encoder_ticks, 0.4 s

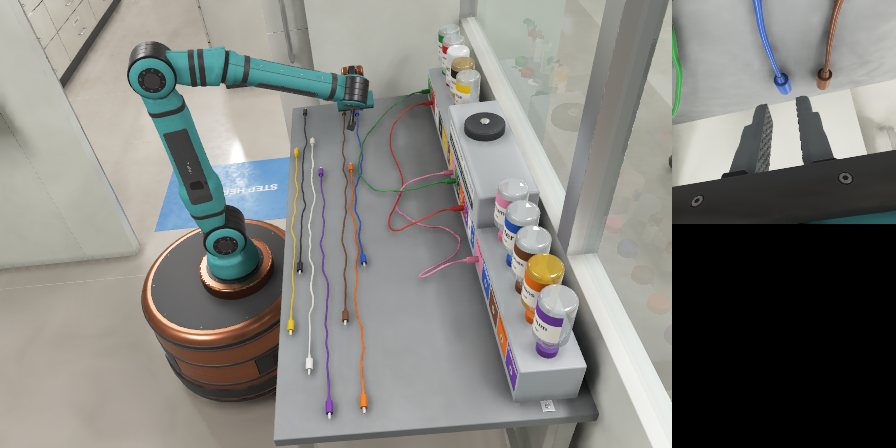R joints -18 -8 122 52 66 -102, 496 312 51, -9 73 -68, -99 -13 -1, 22. Camera 733 -1285 1031, -16 72 -68, 99 12 -11
1840,1953,3439,2637,2801,890,22

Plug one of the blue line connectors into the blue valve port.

1802,1974,3457,2657,2755,877,22
